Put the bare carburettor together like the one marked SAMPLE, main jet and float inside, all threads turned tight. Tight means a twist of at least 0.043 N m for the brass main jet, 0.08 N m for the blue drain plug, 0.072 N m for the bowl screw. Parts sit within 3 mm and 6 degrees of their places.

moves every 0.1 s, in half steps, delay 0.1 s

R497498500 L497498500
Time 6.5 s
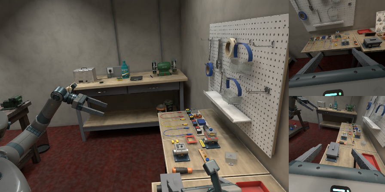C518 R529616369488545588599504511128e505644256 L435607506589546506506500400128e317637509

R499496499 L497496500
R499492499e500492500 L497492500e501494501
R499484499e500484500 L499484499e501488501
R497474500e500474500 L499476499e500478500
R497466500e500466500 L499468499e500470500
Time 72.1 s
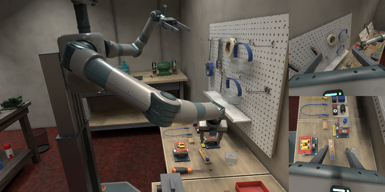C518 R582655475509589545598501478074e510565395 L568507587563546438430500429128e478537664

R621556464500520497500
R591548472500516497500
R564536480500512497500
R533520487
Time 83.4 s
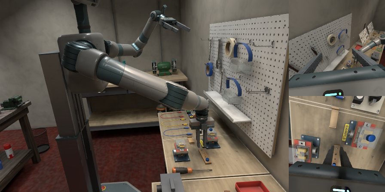C518 R572671491500600500600500504024e524566430 L568507587563546438430500429128e478537664

R499524499
R499518499
R497514497
hold
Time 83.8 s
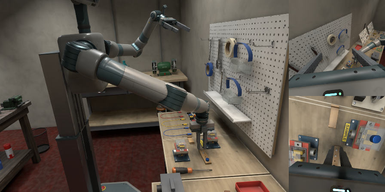C518 R572675491500600500600500504022e523569432 L568507587563546438430500429128e478537664

R497502497500500500478
hold
R499498499
hold
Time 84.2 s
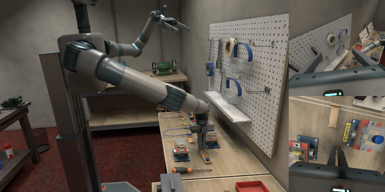C518 R572676491500600500600500504008e523570433 L568507587563546438430500429128e478537664

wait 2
R499490499
R499480499
R497462497
R493448499
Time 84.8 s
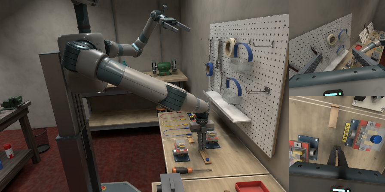C518 R572674491500600500600500504008e524568431 L568507587563546438430500429128e478537664

R480428501
R465414503
R439402504500502500500
R418398507
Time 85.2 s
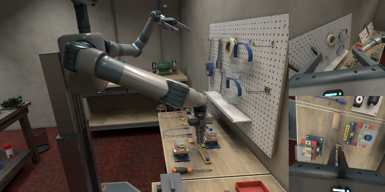C518 R567661492501600500600499504008e525561424 L568507587563546438430500429128e478537664

R399408511499504501500
R389428512500504503500
R390464511500504503500
R401498510500504503500e492508485
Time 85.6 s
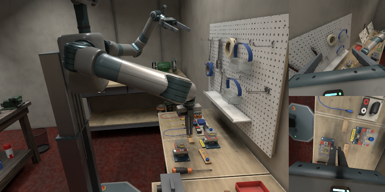C518 R552648494501600500600499502008e525556418 L568507587563546438430500429128e477537664

R424522506e493518496
R451528504
R473520503
hold
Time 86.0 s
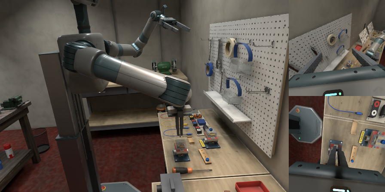C518 R540652495500600500600500501008e524558416 L568507587563546438430500429128e478537663

hold
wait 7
R499502499
R499506499
R499514499
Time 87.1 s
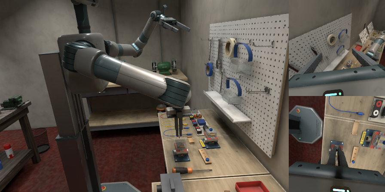C518 R540652495500600500600500501008e524559416 L568507587563546438430500429128e478537663

R499522499
R499528499
R497530497
R500526497501502499500
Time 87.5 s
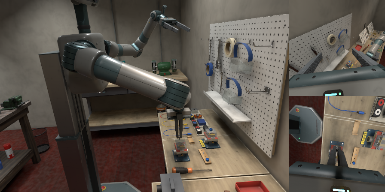C518 R540656495500600500600500501008e523560417 L568507587563546438430500429128e478537663

R500522497
R499514499
R499508499
hold
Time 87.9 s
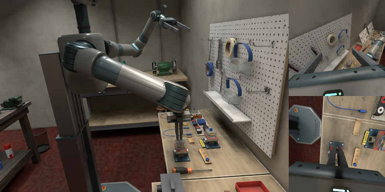C518 R540660495500600500600500500008e522563417 L568507587563546438430500429128e478537663

hold
hold
R497500497
R497502497
R497508497
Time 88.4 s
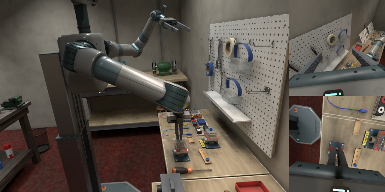C518 R540661495500600500600500500008e522563417 L568507587563546438430500429128e478537663

R499510499
R499510499
R499508499
hold
